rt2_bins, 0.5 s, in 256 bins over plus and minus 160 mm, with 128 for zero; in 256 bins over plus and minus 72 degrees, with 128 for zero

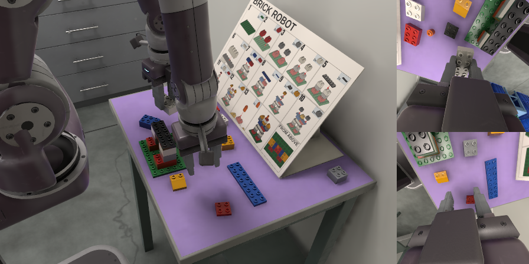R 351 -183 91, 14 6 -99, 96 -26 12, 46. L 394 38 97, 1 1 -100, -100 -9 -1, 30. Base. Camera 40 -610 649, 43 61 -67, 83 -56 2

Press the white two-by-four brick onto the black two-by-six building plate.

0 129 114 125 123 127 127 131 88 73 136 128 128 101 255 128 128 128
